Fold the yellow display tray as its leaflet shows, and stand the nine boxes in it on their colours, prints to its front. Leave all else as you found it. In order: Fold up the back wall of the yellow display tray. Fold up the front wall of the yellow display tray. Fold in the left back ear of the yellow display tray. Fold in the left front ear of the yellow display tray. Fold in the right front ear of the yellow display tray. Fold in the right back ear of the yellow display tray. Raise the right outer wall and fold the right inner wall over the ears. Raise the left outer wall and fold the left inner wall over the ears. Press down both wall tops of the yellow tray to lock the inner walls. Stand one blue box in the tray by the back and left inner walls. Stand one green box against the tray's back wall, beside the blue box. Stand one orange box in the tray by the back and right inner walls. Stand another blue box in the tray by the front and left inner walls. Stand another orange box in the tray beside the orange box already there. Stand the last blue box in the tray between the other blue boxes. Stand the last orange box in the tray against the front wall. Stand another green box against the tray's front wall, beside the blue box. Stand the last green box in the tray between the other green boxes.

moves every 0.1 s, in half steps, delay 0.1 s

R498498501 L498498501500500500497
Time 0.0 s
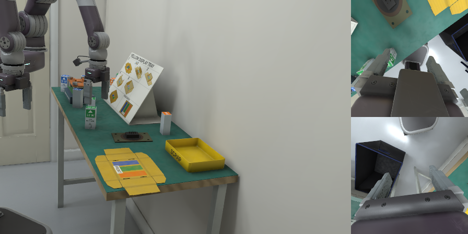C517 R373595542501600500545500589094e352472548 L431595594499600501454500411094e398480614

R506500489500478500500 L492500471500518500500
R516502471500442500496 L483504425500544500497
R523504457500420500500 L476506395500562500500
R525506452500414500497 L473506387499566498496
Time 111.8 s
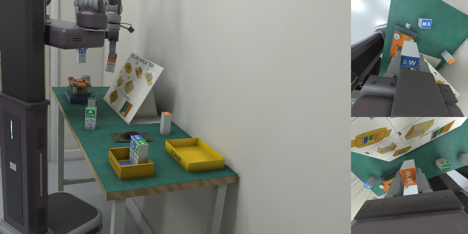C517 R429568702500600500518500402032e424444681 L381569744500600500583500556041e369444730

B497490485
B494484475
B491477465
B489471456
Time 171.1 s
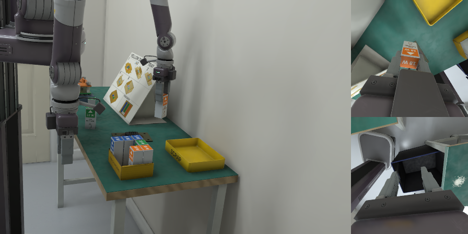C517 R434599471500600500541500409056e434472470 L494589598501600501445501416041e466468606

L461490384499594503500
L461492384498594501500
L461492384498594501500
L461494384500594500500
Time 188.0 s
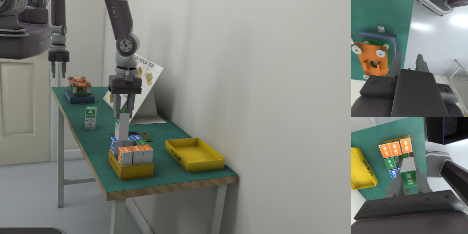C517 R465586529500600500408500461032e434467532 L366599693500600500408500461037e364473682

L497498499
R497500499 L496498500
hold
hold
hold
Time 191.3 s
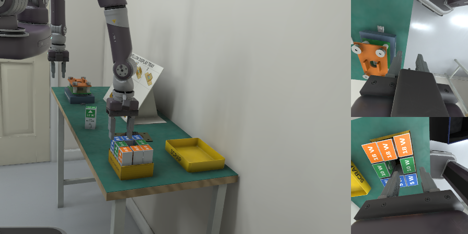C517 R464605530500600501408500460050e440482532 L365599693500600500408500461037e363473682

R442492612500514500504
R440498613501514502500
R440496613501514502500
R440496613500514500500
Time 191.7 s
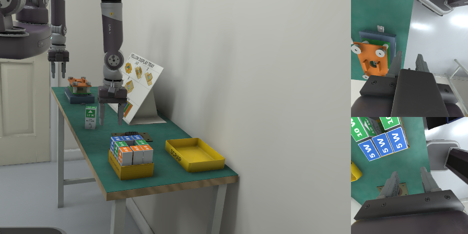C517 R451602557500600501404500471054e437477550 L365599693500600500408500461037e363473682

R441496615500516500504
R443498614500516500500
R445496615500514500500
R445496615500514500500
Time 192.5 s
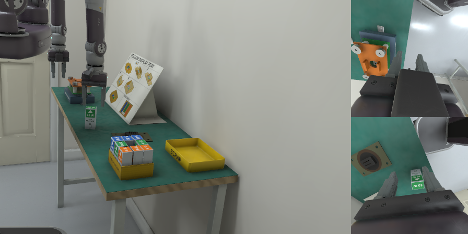C517 R426602607500600500400500493062e417476593 L365599693500600500408500461037e364473682

R463498571
R480498539503502501500
R492498512503502501500
hold
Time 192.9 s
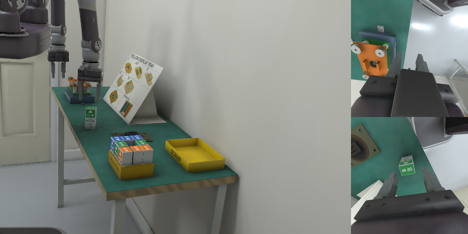C517 R420601620500600500400500497062e408478601 L365599693500600500408500461037e364473681

hold
R506518499500496500497
R512536502500492500500
R510538502502494499497
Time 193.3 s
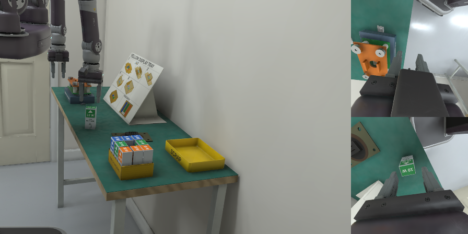C517 R421604620500600500400500496059e409480601 L365599693500600500408500461037e364473681

R504530500
R499518498500500500496
R498508496
hold
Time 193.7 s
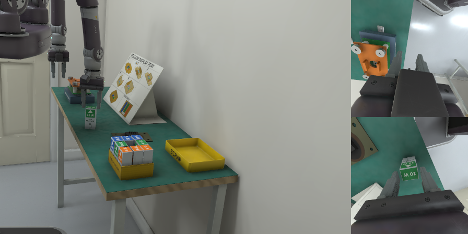C517 R422610621500600500400500494052e410486602 L365599693500600500408500461037e363473681

hold
R499498498502500499497
hold
R499500498500500500497
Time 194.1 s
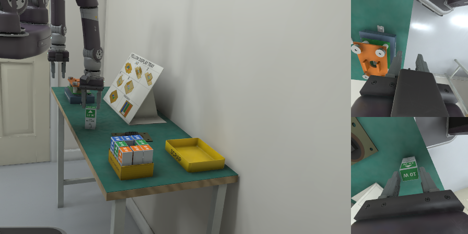C517 R422610621500600501400500494049e410487602 L365599693500600500408500461037e364473681

hold
R499498498500500500497
hold
R499498498500500500497
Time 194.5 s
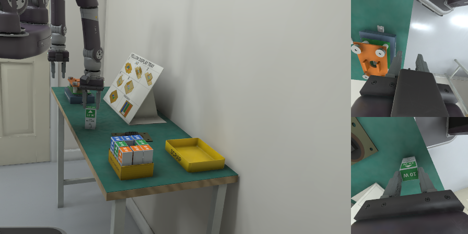C517 R422610621500600500400500494043e410487602 L365599693500600500408500461037e364473681

hold
R499498498500500500497
hold
R499498498500500500497
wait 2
R507450482500508500497
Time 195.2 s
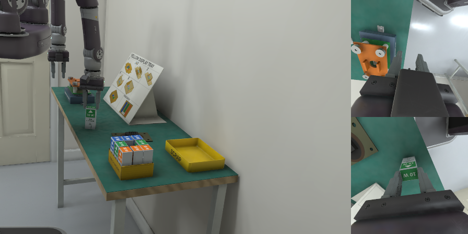C517 R422610621500600500400500494041e410487602 L365599693500600500408500461037e364473681

R520404461500518500500
R533394440500530500500
R543406423500538500500
R552424410500542500500
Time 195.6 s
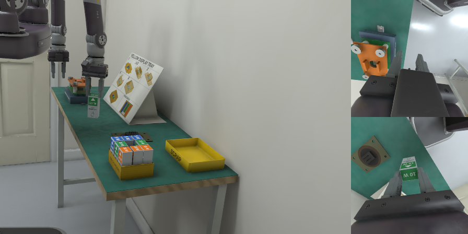C517 R427592611500600501401500511041e412472595 L365599693500600500408500461037e364473681

R557446401498544501500
R560468393498544501500
R562486388498542501500
R564494387498542501500
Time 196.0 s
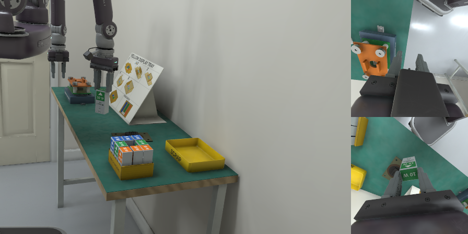C517 R440582590500600501409499541041e420460578 L365599693500600500408500461037e363473681

R564494385499542498500
R565494384499542498500
R565494384497542499500
R566496386497542499500
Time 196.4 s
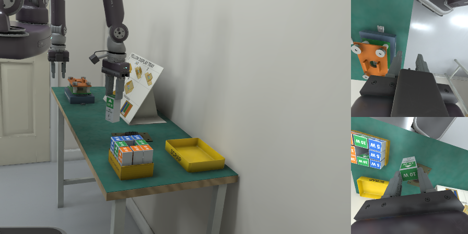C517 R454581565500600501426499567041e430459559 L365599693500600500408500461037e363473682

R564498387497540499500
R565498384498540501500
R562500388498540501500
R549506411499528498500
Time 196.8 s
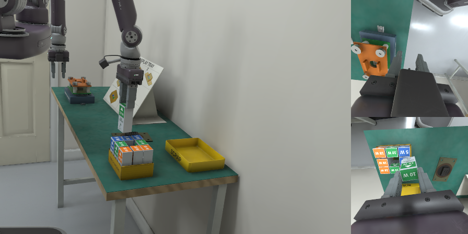C517 R468581541499600501449498586041e436462542 L365599693500600500408500461037e363473682

R533512440499516498500
R515508469
R502502490
R499498498
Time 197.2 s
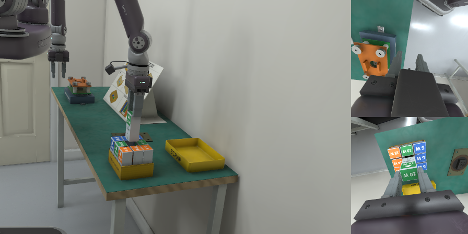C517 R474583531499600501459498591041e439466533 L366599693500600500408500461037e363473682

R499498498497500499500
hold
hold
R499502498
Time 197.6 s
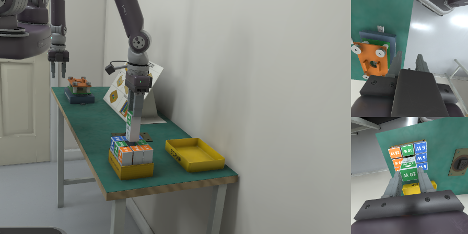C517 R474583531500600500459500591041e439467533 L365599693500600500408500461037e363473682

R497506499
R497516499
R497528499
R499546498
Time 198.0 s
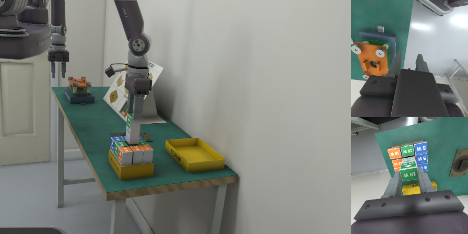C517 R474586531500600500459500591041e439468533 L365599693500600500408500461037e363473682

R499558498
R497564499
R497562499
R497558499
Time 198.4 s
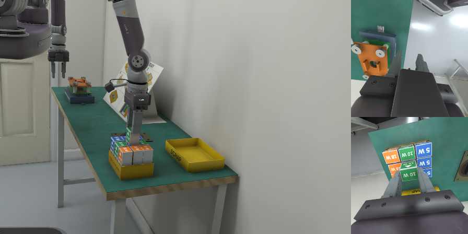C517 R474599531499600500459500591041e443478533 L366599693500600500408500461037e363473682

R497550499
R497532499
R498514501
R497504499
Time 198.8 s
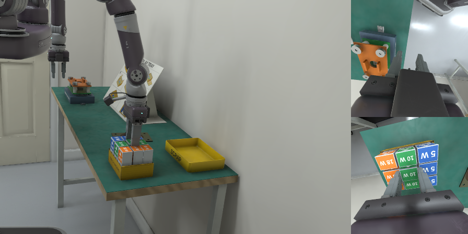C517 R475608531499600500459500591041e446488532 L365599693500600500408500461037e363473682

hold
R499500498
hold
R497500499500500500515
R497500499
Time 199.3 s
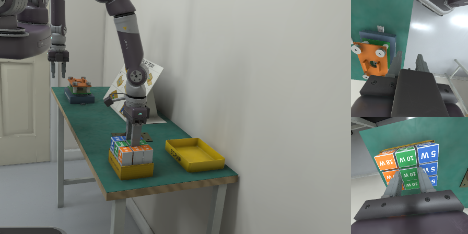C517 R475609531500600500459500591041e446488533 L365599693500600500408500461037e363473682

hold
hold
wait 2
R499498498
R499488498
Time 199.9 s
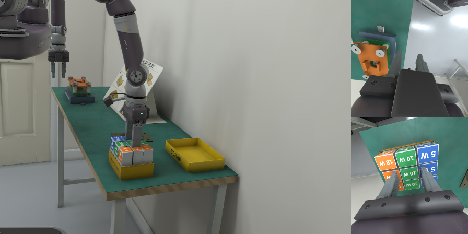C517 R475609531500600500459500591056e446488533 L365599693500600500408500461037e363473682

R498472494500500500505
R488450472
R477434447500500500508
R469432428
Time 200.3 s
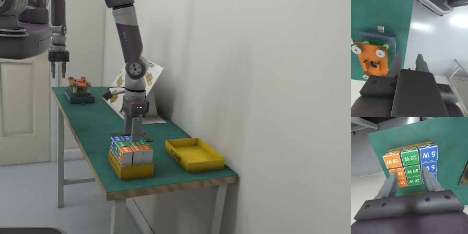C517 R473601527500600500459500591065e444483531 L366599693500600500408500461037e363473682

R467436418500500500505
R468440416
R469444420
R476456439501500502500
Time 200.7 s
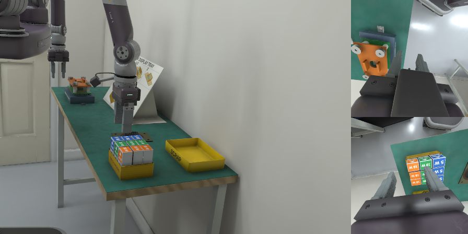C517 R467587510501600500459500591070e437470520 L365599693500600500408500461037e363473682

R483472461
R492486482
hold
hold
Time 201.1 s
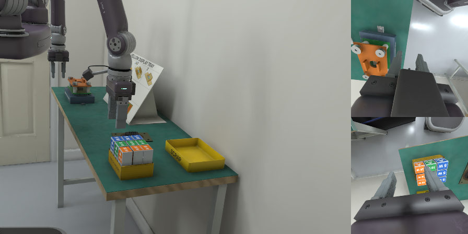C517 R464582503500600501459499591070e433464514 L365599693500600500408500461037e363473682

hold
hold
hold
hold
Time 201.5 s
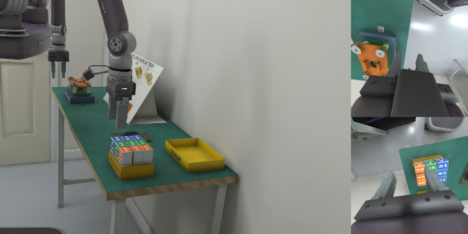C517 R464582503500600500459500591070e433464514 L365599693500600500408500461037e363473682

hold
hold
hold
hold
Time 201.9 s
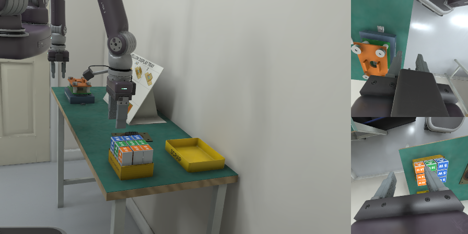C517 R464582503500600500459500591070e433464514 L365599693500600500408500461037e363473682

done
